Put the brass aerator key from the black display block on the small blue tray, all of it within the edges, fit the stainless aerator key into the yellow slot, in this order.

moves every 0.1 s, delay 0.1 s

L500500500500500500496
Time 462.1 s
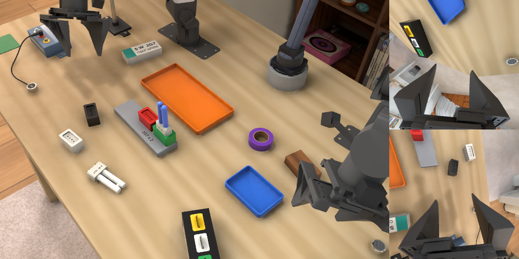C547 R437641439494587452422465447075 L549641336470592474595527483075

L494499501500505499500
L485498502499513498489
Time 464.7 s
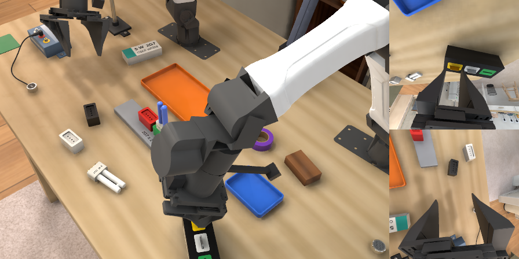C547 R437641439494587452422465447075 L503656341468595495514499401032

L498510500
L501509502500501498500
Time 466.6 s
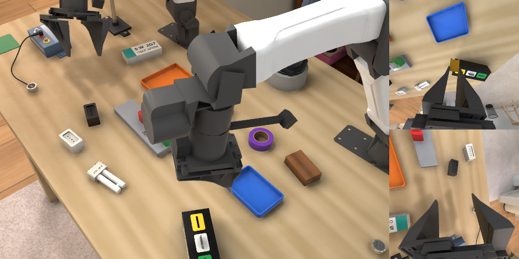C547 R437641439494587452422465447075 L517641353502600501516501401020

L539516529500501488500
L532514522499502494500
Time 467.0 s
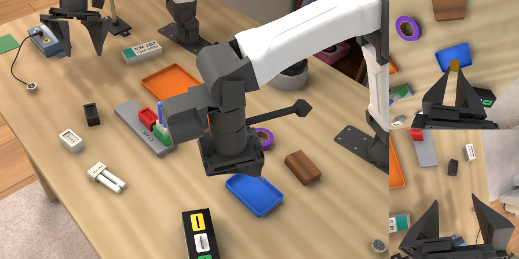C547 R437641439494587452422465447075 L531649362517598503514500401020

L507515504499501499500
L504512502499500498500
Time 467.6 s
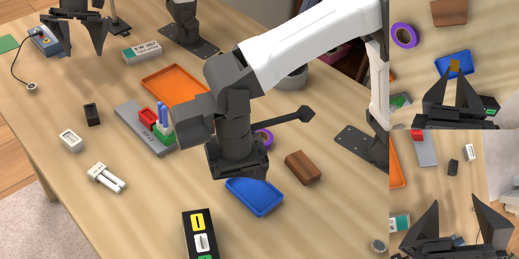C547 R437641439494587452422465447075 L533654364519598502514500401020

L499522494
L500520495500501498509
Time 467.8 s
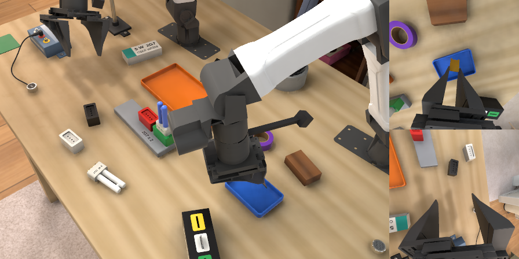C547 R437641439494587452422465447075 L533657363520598503512500401021

L496515496499500499500
L492512497499500500500
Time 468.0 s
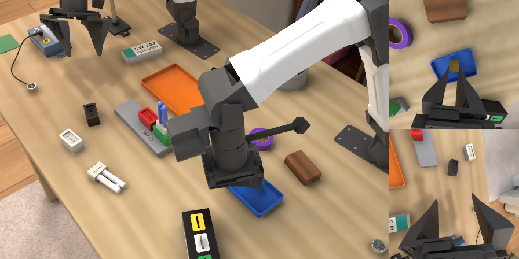C547 R437641439494587452422465447075 L532660362520598503512500401021

L490513497499500500509
L490515496
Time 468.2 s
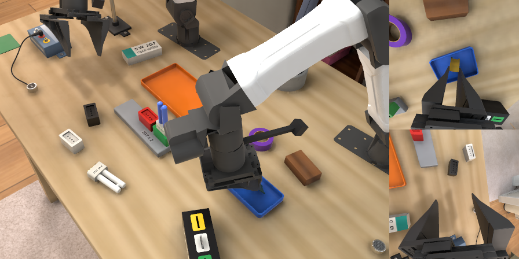C547 R437641439494587452422465447075 L531660362520598502511500401021

L490516495
L492514496
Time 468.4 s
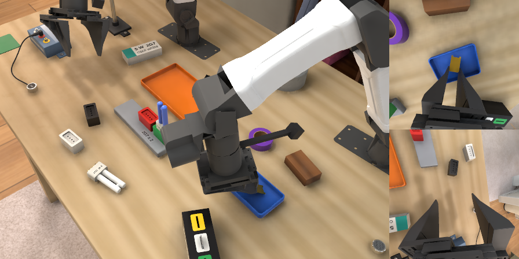C547 R437641439494587452422465447075 L529663362520598503512500401021

L493510497
L495506496499500501510
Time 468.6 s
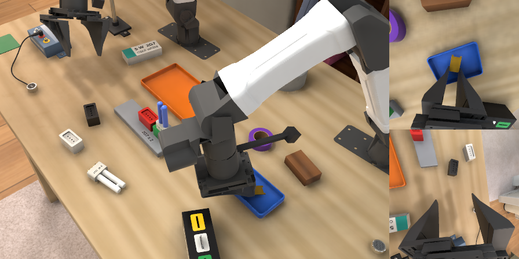C547 R437641439494587452422465447075 L529665362520598503512500401021

L495505497499500501508
hold
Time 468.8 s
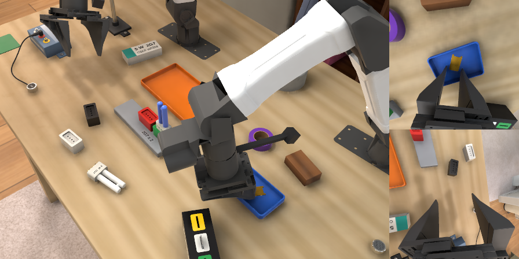C547 R437641439494587452422465447075 L529665361520598503512500401031

hold
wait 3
L497490498500501506500
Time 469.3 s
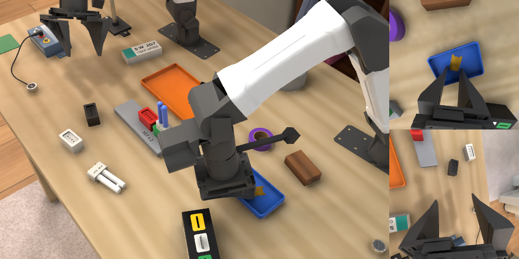C547 R437641439494587452422465447075 L529665362520598503512500401029

L497474497501502512500
L492457489500503522500
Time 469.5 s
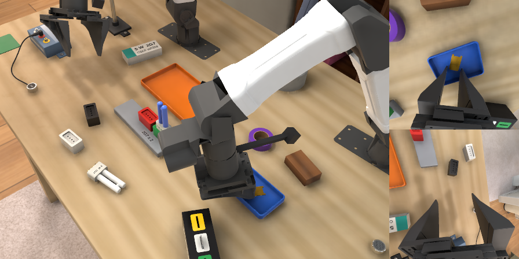C547 R437641439494587452422465447075 L529664362518598503511501401029

L485448479498503531503
L475451465496501535500
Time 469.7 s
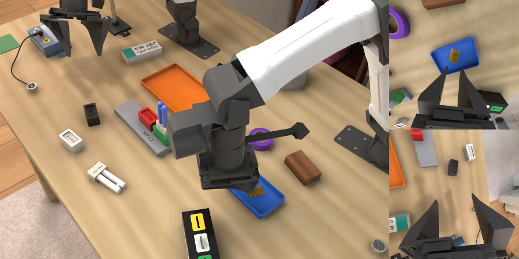C547 R437641439494587452422465447075 L527656359503600503509503400029

L467462456495499533500
L462482449495498527500
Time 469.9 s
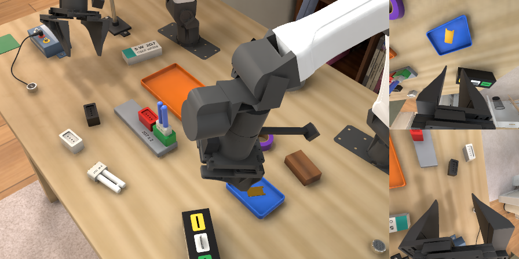C547 R437641439494587452422465447075 L521646352480598500508502400032

L460495448495497522500
L463502452496497516500
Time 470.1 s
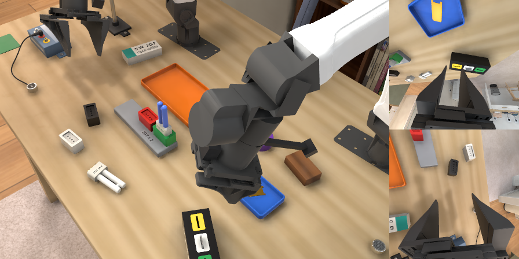C547 R437641439494587452422465447075 L515645343465594497510501400032

L470507461497497510500
L482517474499498504500
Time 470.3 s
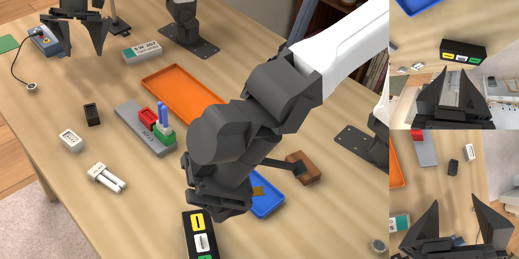C547 R437641439494587452422465447075 L508645335457590494512499401032

L493523486
L498519494501500500500
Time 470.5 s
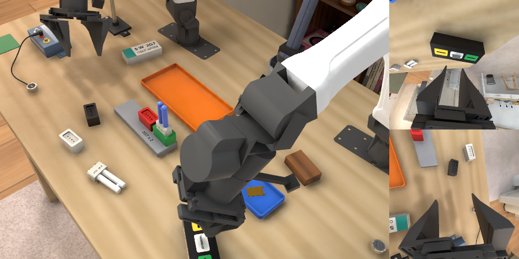C547 R437641439494587452422465447075 L506648331455589493514499401032

L499513498
hold
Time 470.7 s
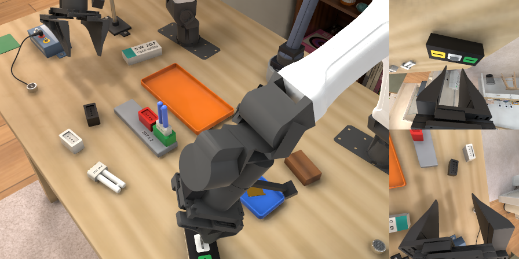C547 R437641439494587452422465447075 L505650330455589492514499401032

hold
hold
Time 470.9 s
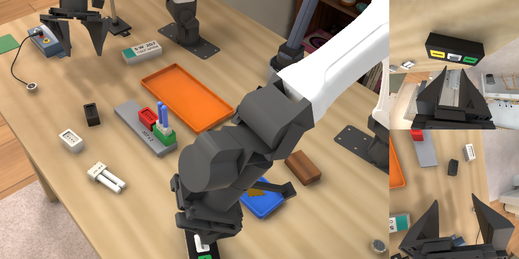C547 R437641439494587452422465447075 L505650330454589492514498401032

L500516502501499498500
L499524504
L499526503
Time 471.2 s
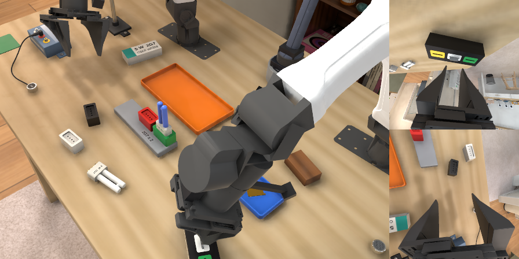C547 R437641439494587452422465447075 L505650330454589492514498401032

L499521504
L498515504
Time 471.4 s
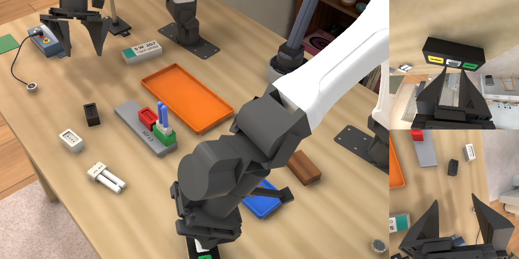C547 R437641439494587452422465447075 L505655331455589492515499401032

L499512504
L500510503
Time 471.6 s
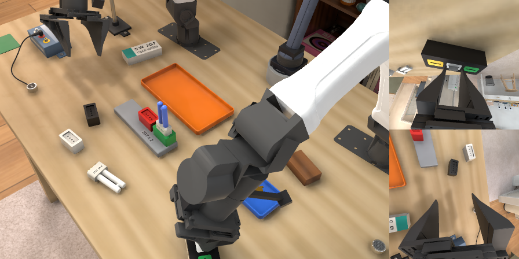C547 R437641439494587452422465447075 L504657331455589492515499401032

L501509502501499498500
hold
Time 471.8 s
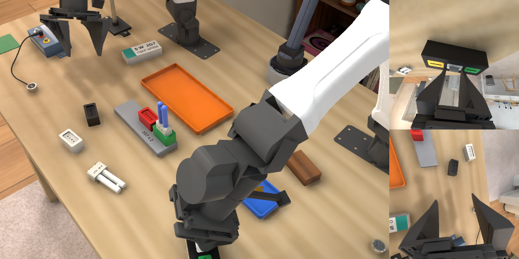C547 R437641439494587452422465447075 L504657331455589492515499401032

L501508502501500498468
hold
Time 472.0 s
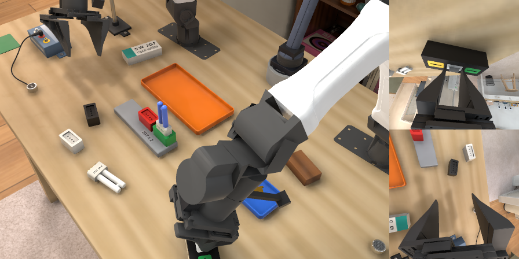C547 R437641439494587452422465447075 L504658331455589492515499401032

hold
hold
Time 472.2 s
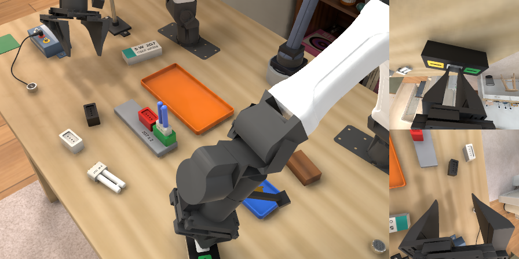C547 R437641439494587452422465447075 L504658331455589492515499401020

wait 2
L500491502500500499500
L500475502499499500500
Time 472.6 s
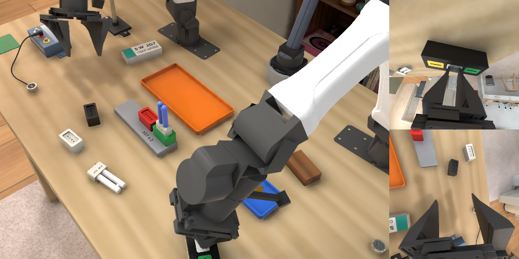C547 R437641439494587452422465447075 L504657331455589492515499401020

L499464503499498501500
L499460507
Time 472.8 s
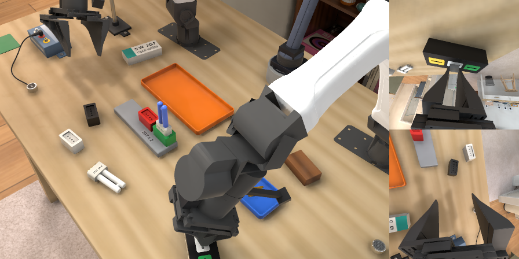C547 R437641439494587452422465447075 L504654331456589492515499401020

L497469517
L496482528499501501500
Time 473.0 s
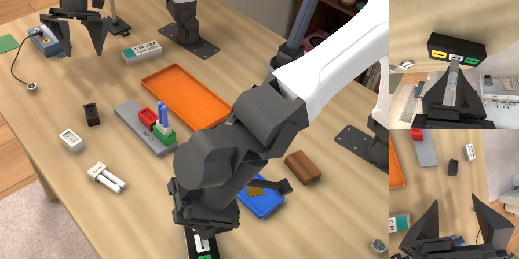C547 R437641439494587452422465447075 L504649332456589491517499401020

L495494526
L498503520500501500500
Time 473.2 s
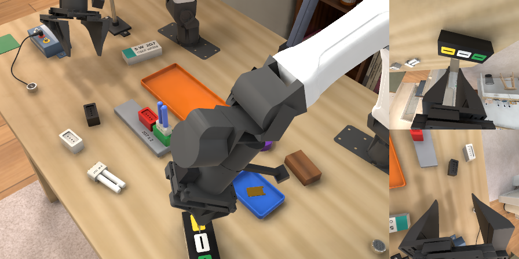C547 R437641439494587452422465447075 L502647337455589491515498401020

L500510510501500499500
L501512504501500498500
